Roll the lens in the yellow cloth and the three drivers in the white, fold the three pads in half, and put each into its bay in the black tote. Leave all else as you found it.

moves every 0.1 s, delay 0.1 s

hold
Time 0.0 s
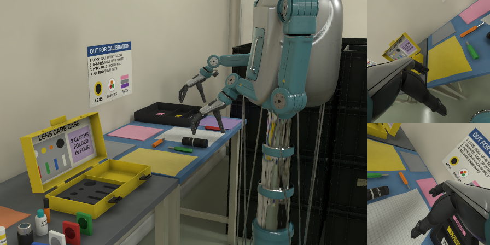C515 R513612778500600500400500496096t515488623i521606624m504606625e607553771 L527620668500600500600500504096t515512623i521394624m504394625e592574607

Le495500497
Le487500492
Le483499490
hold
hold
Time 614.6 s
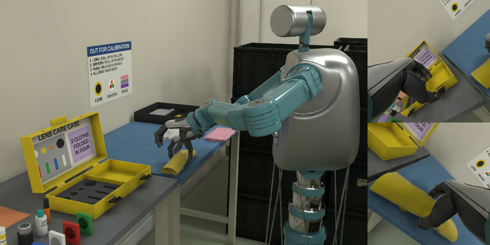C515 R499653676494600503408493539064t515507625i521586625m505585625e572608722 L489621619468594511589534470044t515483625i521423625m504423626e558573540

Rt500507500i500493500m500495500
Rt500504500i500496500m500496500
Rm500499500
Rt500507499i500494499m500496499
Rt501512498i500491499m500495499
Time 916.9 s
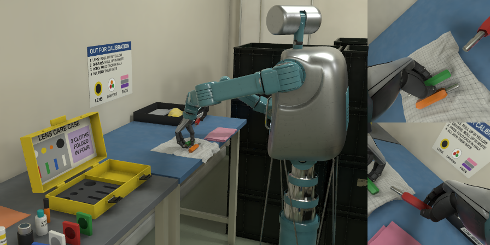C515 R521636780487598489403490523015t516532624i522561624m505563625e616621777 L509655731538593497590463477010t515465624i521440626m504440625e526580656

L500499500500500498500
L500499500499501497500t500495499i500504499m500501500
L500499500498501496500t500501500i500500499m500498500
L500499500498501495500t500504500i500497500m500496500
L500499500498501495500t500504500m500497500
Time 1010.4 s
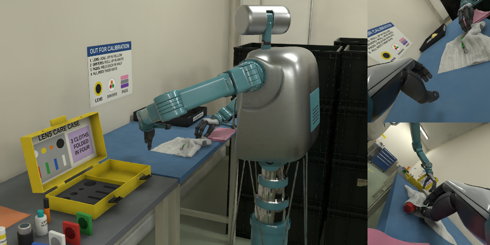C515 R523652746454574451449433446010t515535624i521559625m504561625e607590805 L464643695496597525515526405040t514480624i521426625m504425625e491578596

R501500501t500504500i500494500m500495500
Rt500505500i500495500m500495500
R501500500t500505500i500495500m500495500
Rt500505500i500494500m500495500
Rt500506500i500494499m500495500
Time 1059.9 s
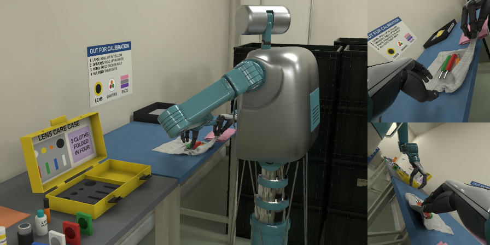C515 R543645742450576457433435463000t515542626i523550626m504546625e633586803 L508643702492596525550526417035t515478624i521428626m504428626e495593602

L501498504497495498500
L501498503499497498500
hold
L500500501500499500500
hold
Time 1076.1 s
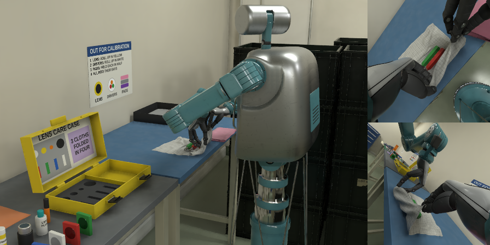C515 R532639746453583470427444460000t515542626i523550626m504546625e630589803 L523648714534592479579460453011t515466624i521440625m504438625e497602645

L498501500502500503500t500498501i500504500m500504500
L499501500501500502500t500496500i500505500m500505500
L499501501t500496500i500505500m500505500
L499501501500500501500t500496500i500505500
Lt500496500i500506499m500505500
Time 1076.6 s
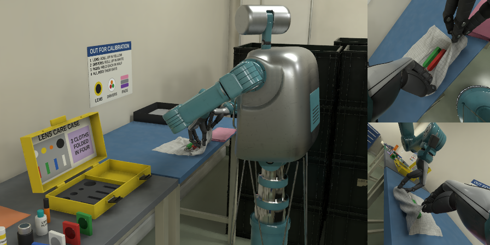C515 R532639746453583470427444460000t515542626i523550626m504546625e630589803 L523649715530594482580465452003t515462624i521445626m504444625e497602645

Lt500496500i500506499m500505500
Lt500494500m500505500
Lt500493500m500505500
Lt500492499m500504500
Lt501490496i499507497m500503498
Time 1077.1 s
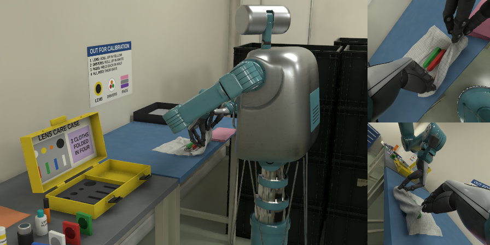C515 R532639746453583470427444460000t515542626i523550626m504546625e630589803 L522649715529594482580465452000t515460626i522449626m504450626e497602645

Lt502477492i498516494m501508496
Lt503468486i497522490m501511494
Lt505468485i496522489
hold
Lt505470486
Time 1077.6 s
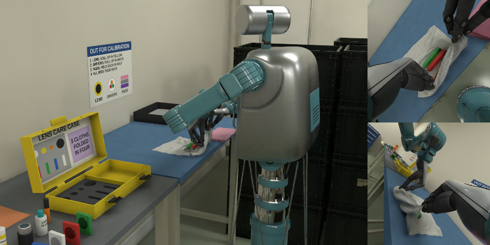C515 R532639746453583470427444460000t515542626i523550626m504546625e630589803 L522649715529594482580465452000t513455625i522450625m504455624e497602645

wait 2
L500498500501500501500
L499497500502500501500
R499500500 L498496499503501501500e496496496
R498499501 L497495499503501501500
R498499501501501500500 L497494499503500501500
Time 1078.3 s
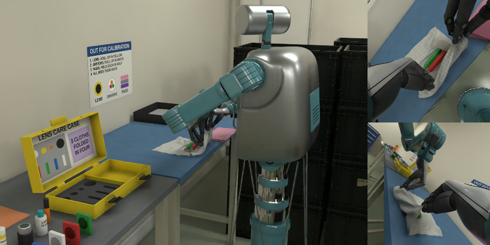C515 R532639746453583470427444460000t515542626i523550626m504546625e630589803 L522648715528595484580468450000t514454625i522450626m504455624e496601644

R498500501 L498494500503500501500
L497495500503501501500
R498500501 L496495500503501501500
R497500501501501501500 L496495501
R497500501 L496496501502501500500
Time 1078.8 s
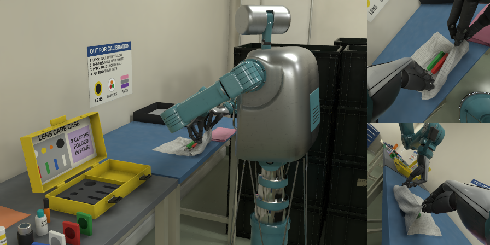C515 R531639746452583471427444460000t515542626i523550626m504546625e630590803 L520645715526596489580472448000t513454625i522450626m504455624e495600641

R497500502 L496496501502501500500
R496499502 L495496501502501501500
R495500502501501500500 L495496501
R495500502 L495496501502500500500
R496500502 L495496502
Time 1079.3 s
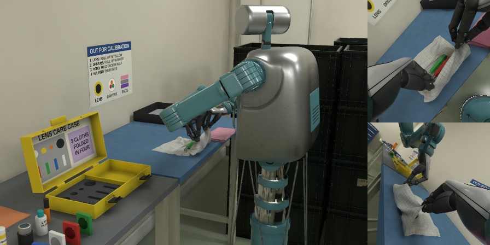C515 R528639747451583473427444460000t515542626i523550626m504546625e630591802 L518643716525596492580475445000t513454625i522450626m504455624e494599640

R495500502501500501500 L495497502502501500500
R494501502 L494498502
R495501502501501500500 L494499502501500499500
R494501503 L494500502
R494501503 L494501502501500499500
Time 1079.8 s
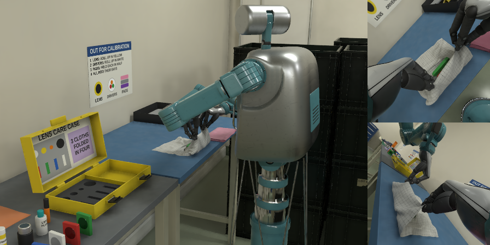C515 R526640748450583475427444460000t515543626i523550626m504546625e628593802 L515641717526596494579475444000t513454625i522450626m504455624e493598638

R493502503501500501500 L493501502501500499500
R493503503 L493501502501499498500
R493502503 L493501503501499498500
R493503503500501500500 L494502503500500498500
R494503503 L495502502500500498500
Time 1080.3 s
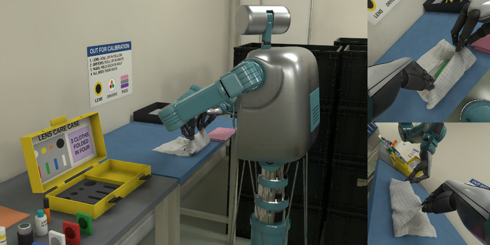C515 R522641750450583475428444459000t515543626i523550626m504546625e624593802 L511642718529596496579474445000t513454625i522450626m504455624e492598637

R496502502 L496501501
hold
R500500500501500500500
hold
hold
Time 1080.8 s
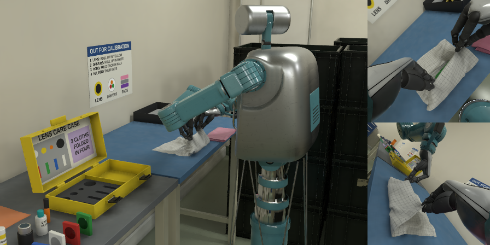C515 R520641751450583476427444460000t515543626i523550626m504546625e623594802 L510642719530595496579473445000t513454625i522450626m504455624e492597637

hold
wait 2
R498502501 L498501501499500499500
R496503502 L496502502498500499500
R495504503500500501500 L495503503498500499500
R495505503500499501500 L494503503498500499500
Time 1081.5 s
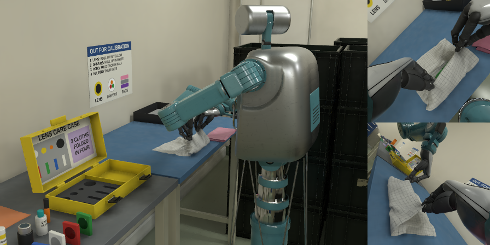C515 R519642751450583476427444460000t515543626i523550626m504546625e622594802 L509643719531595494578471445000t513454625i522450626m504455624e492597638

R494506503 L494504503498499499500
R494506503500499501500 L494504503498499499500
R495506503500499501500 L494504503498500498500
R495505503 L494504503498500498500
R495505502500499501500 L495504502498500499500
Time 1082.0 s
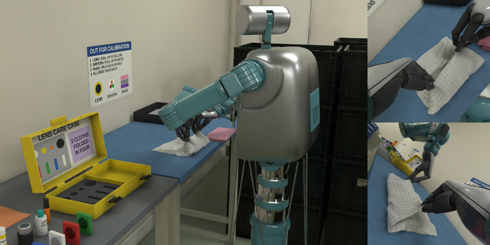C515 R517645752448582475429443458000t515543626i523550626m504546625e618593804 L506645721534594491578467447000t513454625i522450626m504455624e493597640

R496505502 L495504502498500500500
R496505502500498501500 L496504502498500499500
R497506502 L496504501498500499500
R497506502500498501500 L496505501498499499500
R497506502 L497505502e499497504
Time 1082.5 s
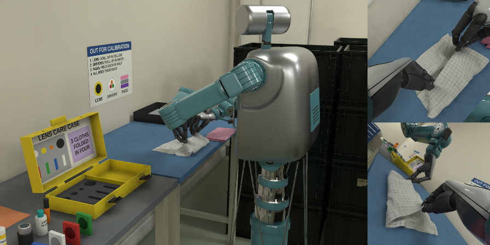C515 R514648753448581474431442457000t515543625i523550626m504546625e613591804 L504647721535593487577463448000t513454625i522450626m504455624e493597642

R496506502500499501500 L497504502499500499500
R497506501500498501500 L497503501498500499500
R498505502 L497504501498500499500
R498504502 L497504501
R498503501500499501500 L498503501
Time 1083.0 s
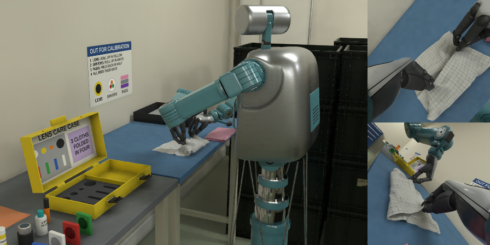C515 R513651754447580472434440455000t515543625i523550626m504546625e609591805 L502649722537591484577460450000t513454625i522450626m504455624e493596644

R499502500 L499502500499500500500
hold
R500501501
hold
hold
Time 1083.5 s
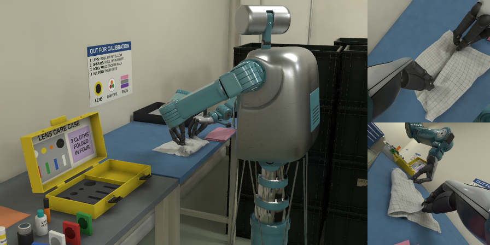C515 R512652754447580472435440454000t515543625i523550626m504546625e608591805 L501650722537591483577460450000t513454624i522450626m504455624e493596645

R500500500
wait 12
R500501500 L500501500
R500502500
R500503500 L500502500
Rm501491495 L499502500
R500501500t502524490i497484493m500495497 L499502501
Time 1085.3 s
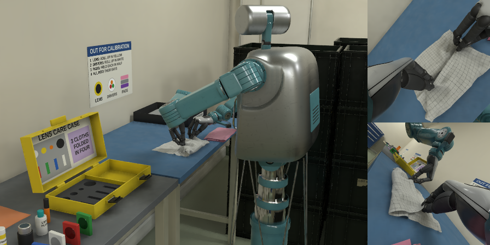C515 R512653754447580472435440454000t515543625i523550626m504546625e608591804 L501651722537591483577460450000t514454624i522450626m504455624e493596645

Rt501513496i498492497m500499499 L499502501i496521490
R499500500t501497499i500503500m501508501 L498502501t504480491i497515493m501503497
R499500500499500501500t502501499i501499499m501504500 L498502501500501501500t502491497i498508497m500500499
Rt501496498i500506500m501509500 L498501501500501502500t501507500i497496500m500491501
R499500500t501498499i500501499 L498501501500500502500t501505500i496497500m500496501
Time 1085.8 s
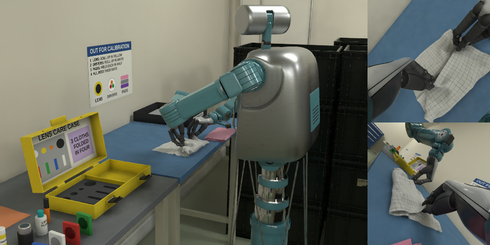C515 R512653754446579471435439455000t515541625i521553626m504551625e608592804 L500652723537591483577460450000t514453624i525452625m504453624e493596645

R499499499t501492498i500506498m501510500 L498501502500500502500t502512500i498492499m500492500
Rt500496500i500502499m500503501 L497502502500501502500t503509501i498496500m500496501
R501500501t500492501i500508501m500506501 L496502501500501503500t502512500i498491499m500492500
R501500503 L496501501501500504500t500504500i500496500m500496500
R502499505m500504500 L496501502502500505500t499506500i501493500m500492500
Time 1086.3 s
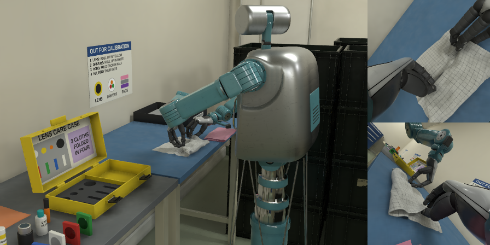C515 R512653754446579471435439455010t515535624i521559625m505559625e608592804 L499653723533593482578463449006t516464624i520443625m504444625e493596646

R504499507 L495502502502500506500t499502500i501497500m500496500
R505500508t500498500i500501500m500502500 L495502501502499506500t500503500i501496500m500495500
R505500508500500499500i500501500 L495501501503499506500t500503500
R505499508501500499500i500501500 L495501501503500506500m500497500
R505499508501500499500t500498500i500502500m500501500 L496500501502500506500t500503500i500498500m500497500
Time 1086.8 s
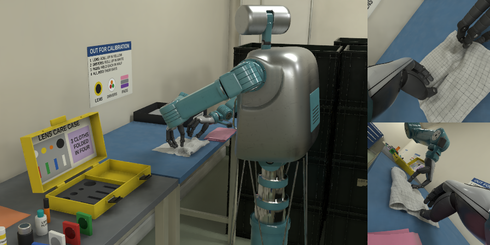C515 R514653758446579471435439455019t515530625i521564626m504564626e609589805 L496653725523596487582474448019t515470624i521436625m504436625e494597645

R504500508501500499500e499491504 L497498501502500505500
R502499507501500498500t500498500i500502500m500502500e498491503 L497495501503500504500t500502500i500498500m500498500
R501496505501501497500e501492503 L496492500503500504500
R500493504501502496500t500498500i500502500m500502500 L497490499502500504500t500502500i500498500m500498500
R499490503502504495500 L497489499502500503500
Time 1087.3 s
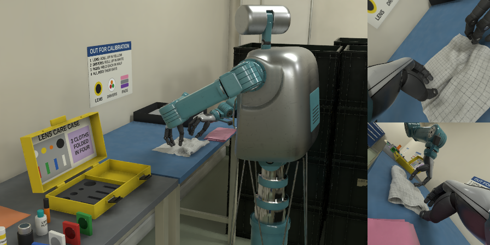C515 R515652762449581473433442454024t515528625i521566626m504566626e610585807 L493651725514599491583484447025t515473624i521433625m504433625e493596644

R498487503502506494500m500502500 L497488500502500503500t500502500i500498500m500498500
R497488502502507493500t500499500i500501500 L497489500
R496490502503507493500t500498500i500502500 L496491500501500501500t500502500i500498500m500498500
R495493501503507493500 L494494500
R494496501503508493500m500501500 L493496500t500503500i500498500m500498500
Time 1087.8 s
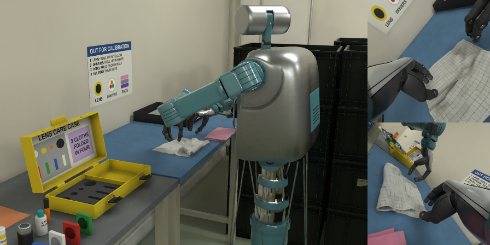C515 R514646763456588481422452460028t515526625i521568626m504568626e613584808 L492646725509599494584489447029t515475624i521431625m504430625e492595642

R493497501502509492500 L492497500
R493497501502510492500t500499500i500501500m500502500 L490498501t500503500i500498500m500498500
R491498501503511492500m500501500 L489498501
R490498501503512491500t500498500m500501500 L489497500i500498500m500498500e497493499
R490498502502512490500t500499500 L489497499
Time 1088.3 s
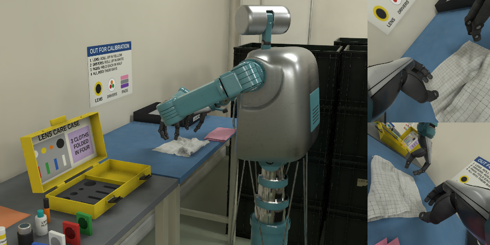C515 R511645764467594492410466472031t515524624i521570626m504570626e613591804 L487644725509599494584489447036t515479624i521428625m504428625e491593642

R489497502501512491500t500499500i500501500m500501500 L489498500t501502500i500498500
R489498501501513491500 L489499500
R489498501501513490500t500499500 L491499500m501499500
R489498502501513490500 L493499500
R489499502500512491500i500501500m500501500 L494500500
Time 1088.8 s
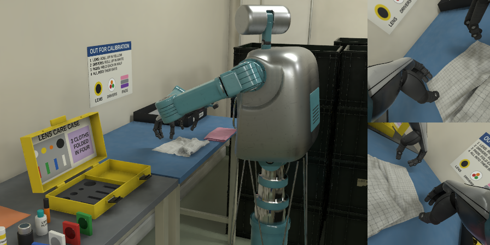C515 R506644766484599500401484494033t515523624i521571626m504571626e602596801 L481643725509599494584489447039t515480624i521426625m504426625e490591641

R489499502500512491500 L497500500
R490499501499512491500t501499500
R490498501499511492500
R491499501499509493500
R492500501499508494500 L500500500
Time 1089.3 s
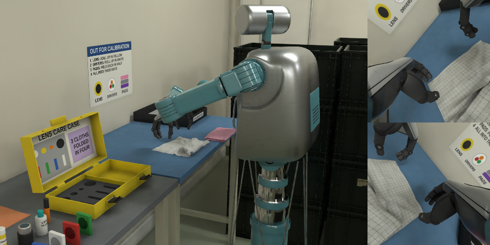C515 R501643767501600500401501516035t515522624i522572626m504572626e590598797 L480643725509599494584489447040t515481624i521426625m505426625e490591641

R493500501499507495500
R494500501499506496500
R496500501499505497500
R498499500
hold
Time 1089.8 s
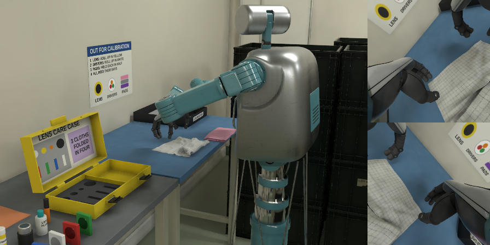C515 R498643767510599497405510529035t515522624i522572626m504572626e582598794 L480643725509599494584489447040t515481624i521426625m505426625e490591641

R500500500
hold
R500501500 L500500500500500501500
R501503499500501501500 L499502500501501501500
R502505498500503502500 L498505500502502502500i500499500
R503506497500504503500 L497507499502503502500t500496500i500502500m500501500
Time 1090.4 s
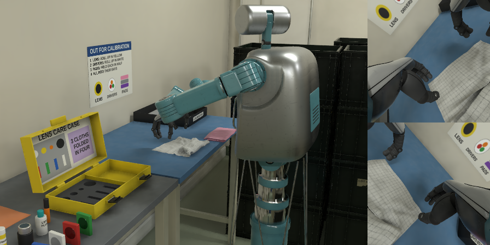C515 R498644767509600497405510530035t515522624i522572626m504572626e582598794 L480643725508600495584490446040t515481624i521426625m505426625e490591641

R503507497501504504500 L497507499503504503500t500499500i500501500
R504508496501504505500 L497508500503505503500t500498500
R504509496500504505500 L497508500503505503500t500494500i500503500m500502500
R504509496500504504500 L496509499504504503500t500500501i499500500m499500500
R503509496501504504500 L497509499504504502500t500497500i500503500m500502500
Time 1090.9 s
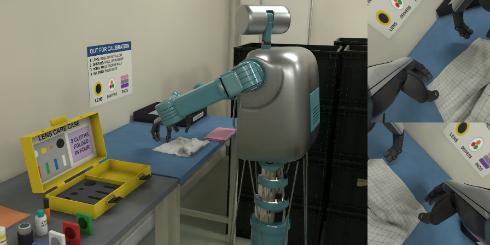C515 R499647765502600497407503537035t515522624i522572626m504572626e586602793 L478647725503600499580497440035t516477624i521427625m505427625e490593637

R503508495501503504500 L498509499503504502500t500503500i500500501m500501500
R503508496501502503500 L497508499502504502500
R502507498500502502500e503502500 L498507499502503502500i500499500
R501507498500501502500 L499507500
R500506500 L500506500
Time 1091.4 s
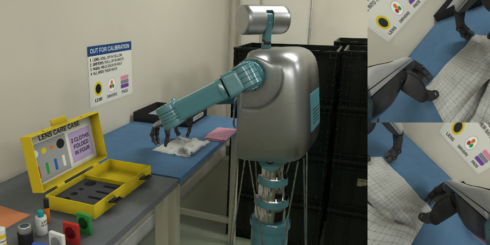C515 R501652763496600498409497542035t515522624i522572626m504572626e589605791 L476652725499600505575504434035t515478624i521428626m504428625e491595633

R500505500 L500505500
R500504500 L500504500
R500505500 L500505501
R500505500 L500505501
R500504500 L500504500
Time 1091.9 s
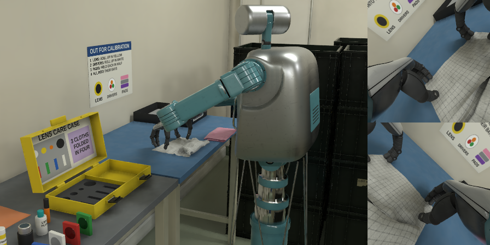C515 R501655763495600499409496542035t515522624i522572626m504572626e589606791 L476655725499600505575504434035t515479624i521428625m504428625e492597633

R500504500 L500503499
R500503500 L500503499
R500502500 L500503500
R500503500
L500503500
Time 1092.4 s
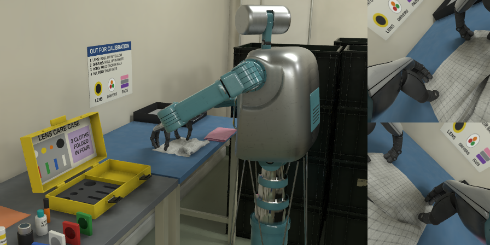C515 R501656763494600499409496542035t515522624i522572626m504572626e590607790 L476656725499600505575504434036t515479624i521428625m504428625e492597634

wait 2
R501503500500501500500t500502500i500499499m500498499 L500503499t500499500i500501500
R502503500t500503500i500497499m500497499 L501503499t500493499i500505499m500502499
Rt500504499i499496499m500498499 Lt501486497i500509498m500504499
R502503500t501509498i499493499m500497499 L501503498501500501500t502478495i499513497m500507499
R502503500t502516496i499489498m500495499 Lt503477493i499513496m500508498
